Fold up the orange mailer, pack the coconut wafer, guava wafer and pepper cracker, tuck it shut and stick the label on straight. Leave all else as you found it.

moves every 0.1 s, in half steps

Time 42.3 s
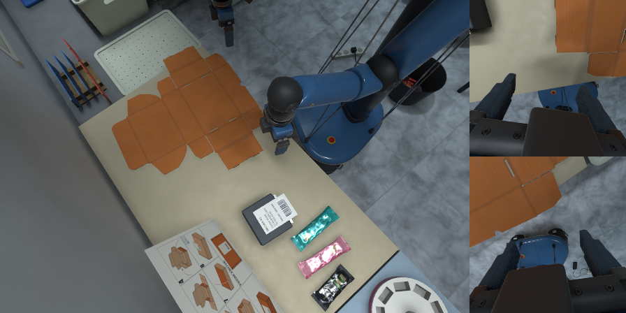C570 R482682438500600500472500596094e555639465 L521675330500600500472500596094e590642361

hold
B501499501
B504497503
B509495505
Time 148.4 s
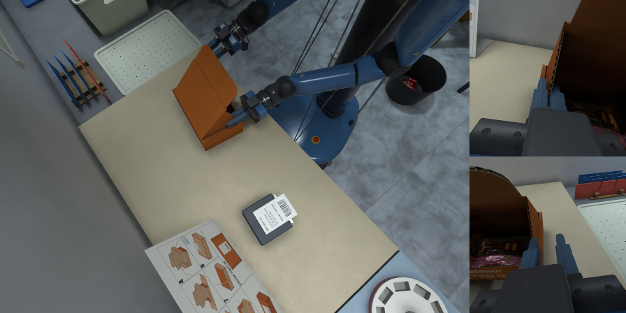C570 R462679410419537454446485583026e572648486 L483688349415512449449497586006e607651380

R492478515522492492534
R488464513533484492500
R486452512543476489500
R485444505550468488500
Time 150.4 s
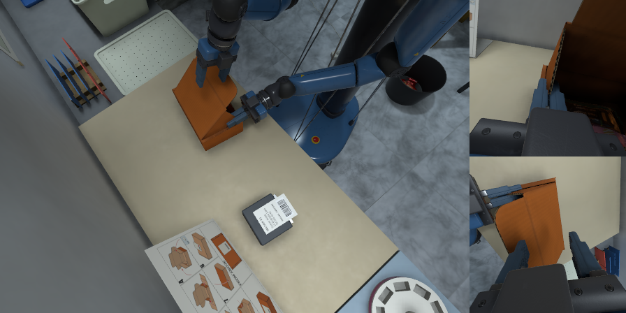C570 R474651364470594484418466454063e529636432 L483688349415512449449497586006e607651380

R497500503 L498500501
hold
hold
hold
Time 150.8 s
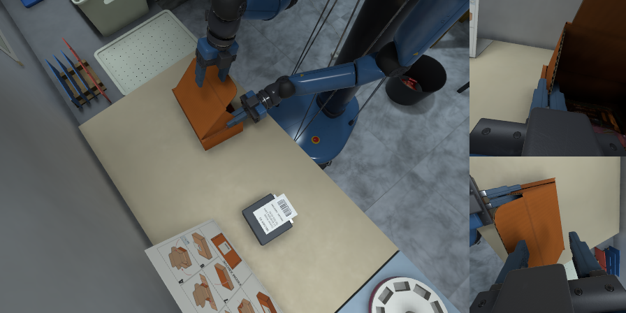C570 R474651365470594483418466454063e529636432 L483688349415512449449497586006e607651380

hold
hold
R515524511
R528550520
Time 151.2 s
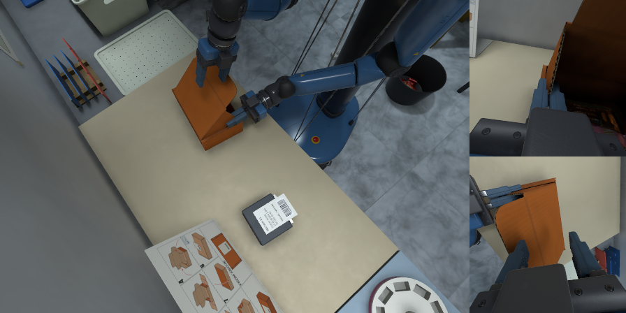C570 R475653365470594483418466454063e530637434 L483688349415512449449497586006e607651380

R526556517498498501500
R515556511498498504500
R507558505494500511500
R500554500489500518500
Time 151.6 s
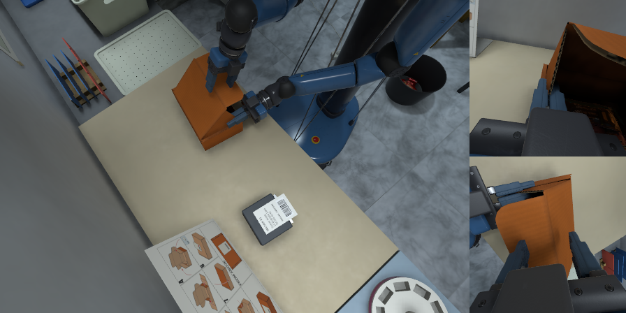C570 R479664368467592481420462455063e536643442 L483689349415512449449497586006e607651380

R493548495489500520500
R488544492492500518500
R477540486498498504500
R467536481507498486500
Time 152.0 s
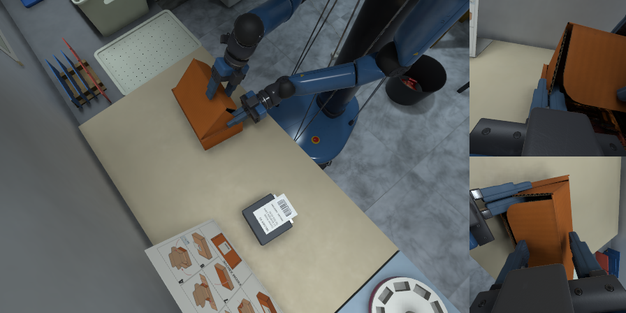C570 R476673366458588476424452456063e540645446 L483689349415513449449497586006e607651380

R474528485516500470500
R489518494523500462500 L500500500498500501520
R496506498516500476500
R500502500506500492497
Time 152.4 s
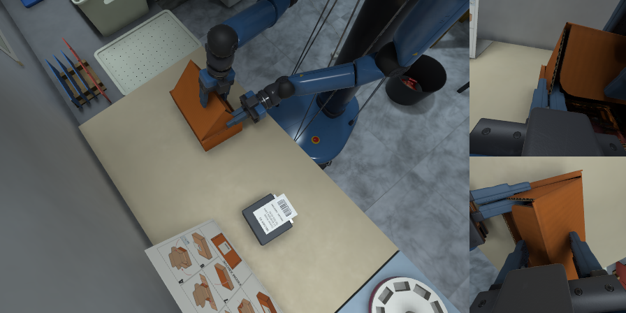C570 R473677364478597488416475452065e530638436 L482688349415512449449497586006e607651379

R501502502
hold
hold
L507498502500500497494
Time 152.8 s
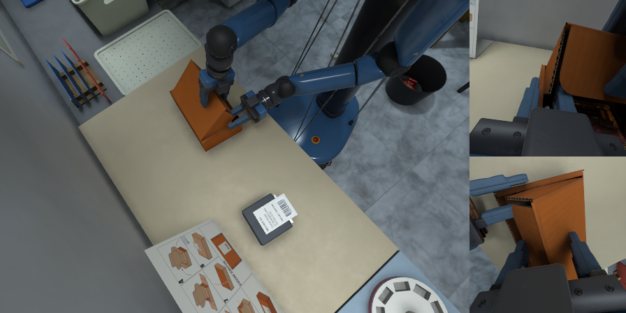C570 R473677364479597488416476451063e530638435 L483688349415512449449498586026e607651380

L543490513505502488500
L580484518509504479500
R504506502497502505500 L580482494509504477500
R507512505494502511500 L562482465510500478500
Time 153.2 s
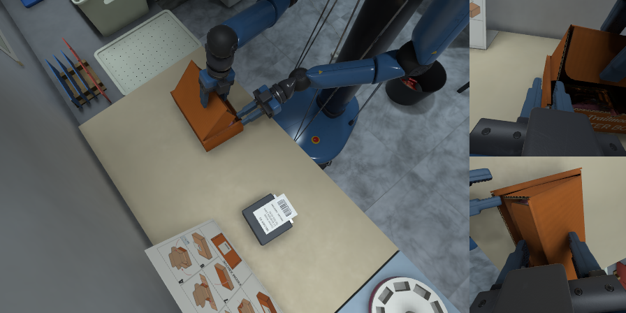C570 R473678364477597487416474452062e530639436 L496686350416526452450500587020e623650380

R507516505491500514500 L552482450510500481500
R507520505490500516500 L550484448510500481500
R507524505490500519500 L550484448511500480500
R508526503487500522500 L546486455511500482500
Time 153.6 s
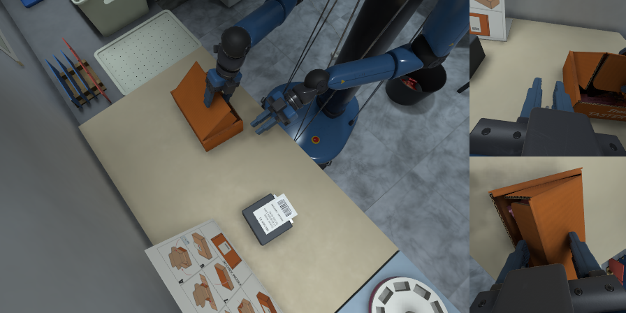C570 R475681366465592481420460454062e537643443 L508682339421542455450500587020e631648385

R510532505484500524500 L527492474506500489500
R511534506486500523508
R515526508502500496500
R520516511520500465500
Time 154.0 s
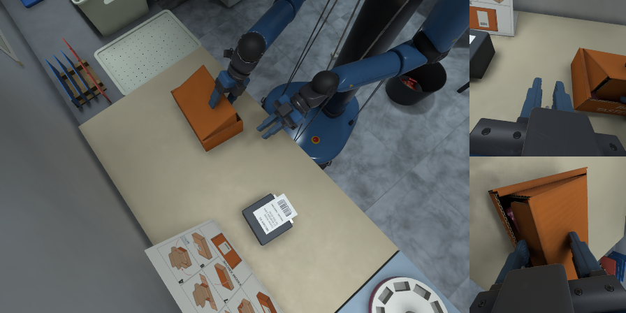C570 R477687367456586475425450457063e543647450 L511681336424547456450500587020e631648387

R516512510527500452500 L499500498
R512512505529500451500
R508512503526500456500
R505514503520500465500 L500500500
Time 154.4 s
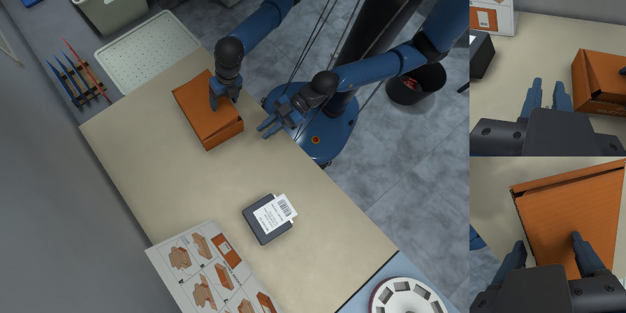C570 R480690369488599494414486451070e532640438 L511681336424547456450500587020e631648387

R504518502513500475500
R503518503508500485500
R501514502503500492500
R501512502
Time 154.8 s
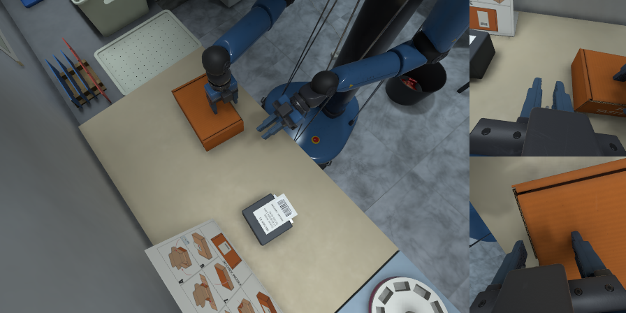C570 R481693369501600500413501450070e527636434 L511681336424547456450500587020e631647387

hold
hold
hold
R500504500502500499500
hold
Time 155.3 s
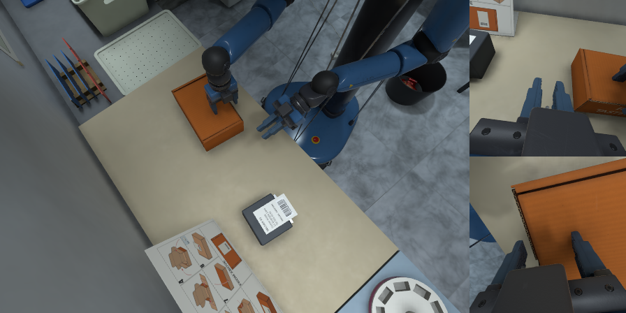C570 R481693369501600500413501450070e527636433 L511681336424547456450500587020e632647387

L498500501
hold
hold
hold
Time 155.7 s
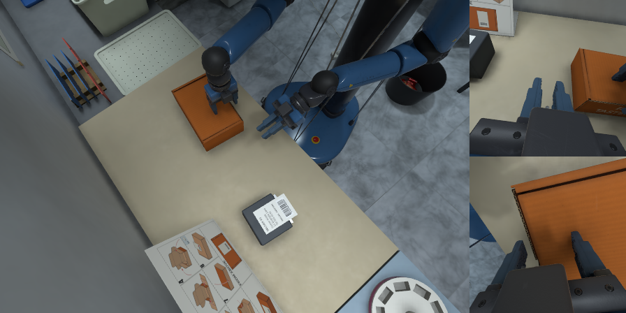C570 R481693369501600500413501450070e527636433 L511681336424547456450500587020e632647387

R501462502 L511512470520488511500
R501424502 L521526442538478523500
R499440498 L526530432544474526500
L527530434546472526500
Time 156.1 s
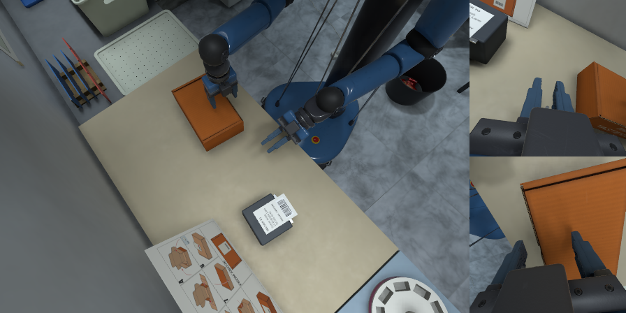C570 R481683369502600501413502450070e526636433 L515686324423547457440469574020e628648391

R500496500 L530532434546472526500
L532536436545472527500
L533540437543470529500
L534542439542470530500
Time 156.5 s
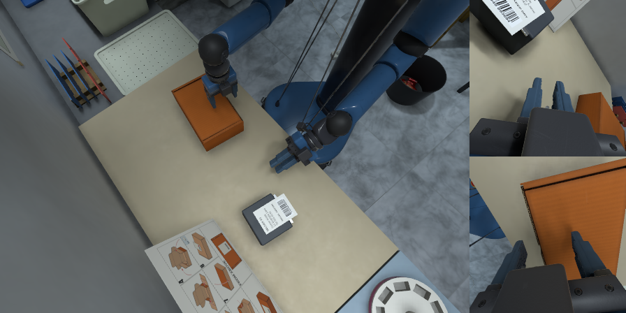C570 R481683369502600501413502450070e526636433 L522695310423546456437435543020e621649393

L538538443542472530500
L541526443542472530500
L547510444540472531500
L552492444542472533500
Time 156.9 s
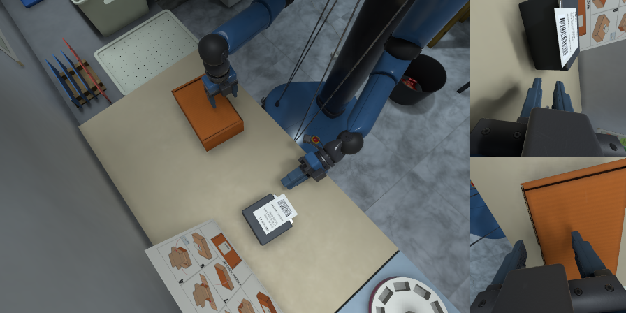C570 R481683369502600501413502450070e526636433 L532699297422541454451413506020e615650391

L558472447540472534500
L556460452536474532500
L535472470521484519500
hold
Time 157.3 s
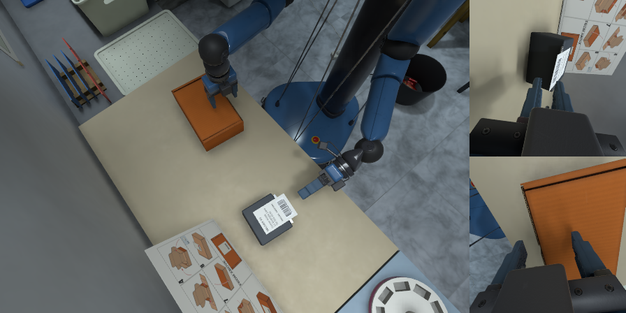C570 R481683369502600501413502450070e526636433 L541693288421537451468407480020e612650391

L500498500500500500500
hold
hold
R502498499
R502488499e500488500 L500490500e500490500
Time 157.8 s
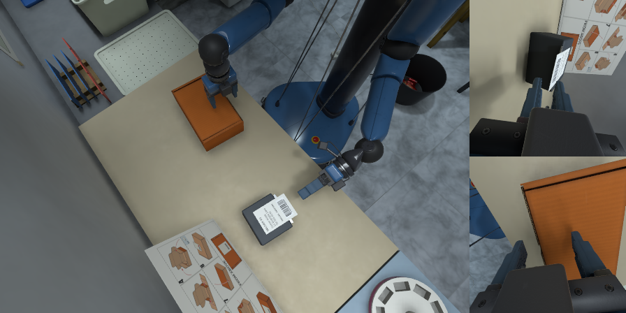C570 R481683369502600501413502450070e526635433 L541693288421537451468407480020e612650391

R500474500e500474500 L500474500e500474500
R500462500e500462500 L500462500e500462500
R501462502e500460500 L501462502e500460500
R500472500e500470500 L501472502e500470500
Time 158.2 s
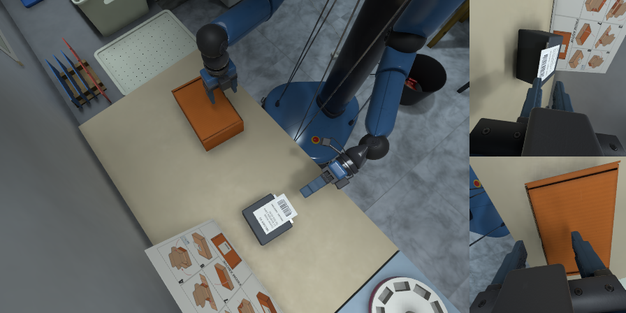C570 R481675369502600501413502450070e526628433 L541685289421537451468407480020e612643391

L500488500
R500498500
hold
hold
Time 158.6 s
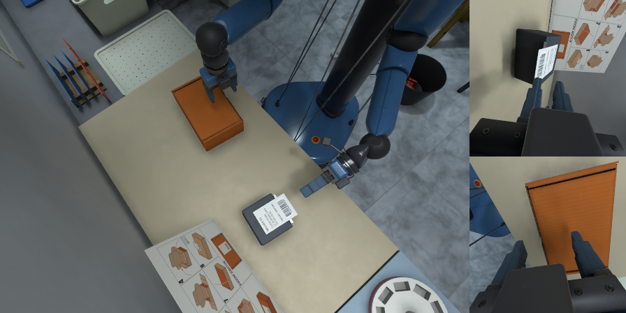C570 R481674369502600501413502450070e526627433 L541684288421537451468407480020e612641391

hold
L488520492494502511500
L474540483486504523500
L472548477484502527500
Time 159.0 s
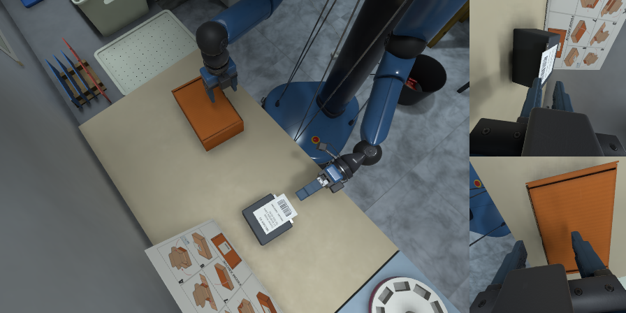C570 R481674369502600501413502450070e526627433 L538690286417525450479403487020e611642386

L468536472487500522500
L460516469491500514480
L468504478495500507500
L485500492
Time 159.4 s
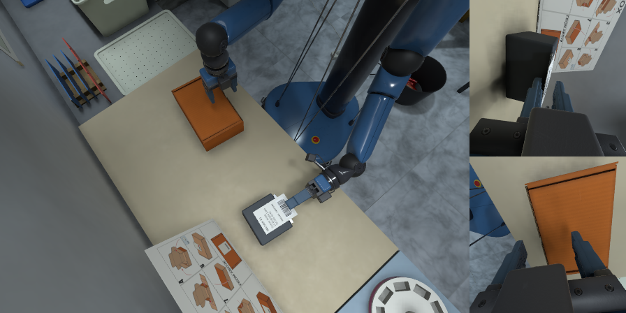C570 R481674369502600501413502450070e526627433 L530694281415514449488401492020e606642373

hold
hold
hold
hold
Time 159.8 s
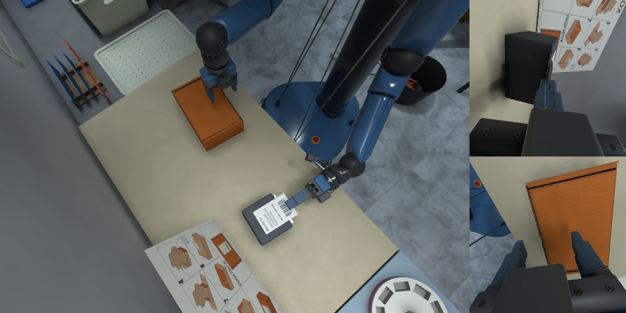C570 R481674369502600501413502450070e526627433 L530694281415514449488401492000e606642373

hold
R479504516500518506460 L504482505503500495500
R459508533498538513460 L509460508508500488500
R453508541496544514460 L523426514508500488500
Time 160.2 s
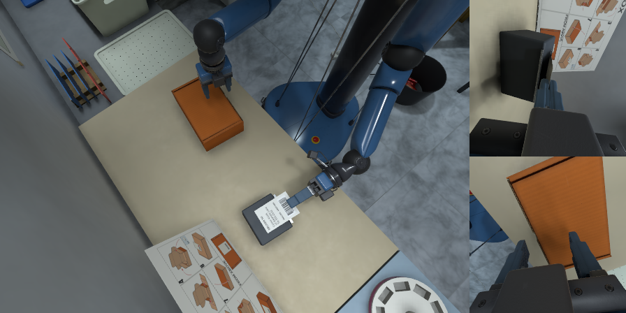C570 R475675373496600500406496467056e526628435 L532688282416521450482402489000e608642377

R453508541496544514460 L527404516503500492500
R453508538496544514460 L519436510502498496500
R457510532496540514465 L505478503
R470508518497524508500
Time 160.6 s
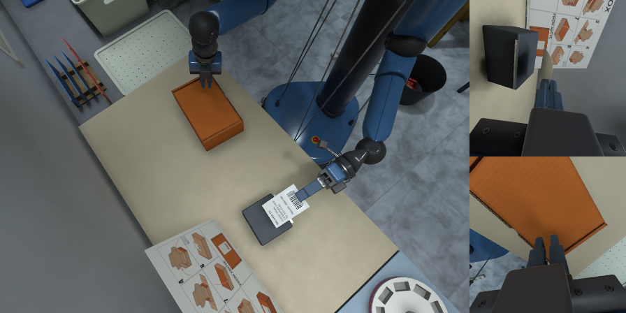C570 R466677381486599500401486497003e526630440 L535676284417524449479403487000e611642386

R491502505500508503500
hold
hold
hold
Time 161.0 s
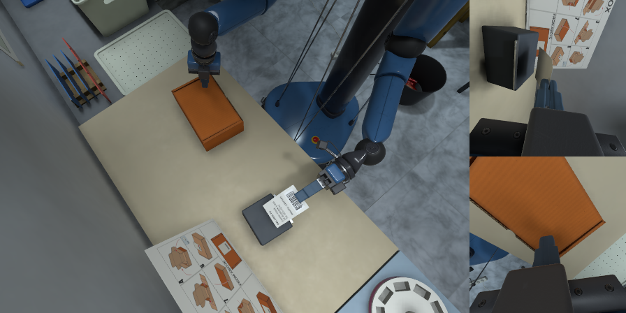C570 R465677381486599500401486499000e526631440 L535676283417524449480403487000e611642386

R500500500
hold
hold
hold
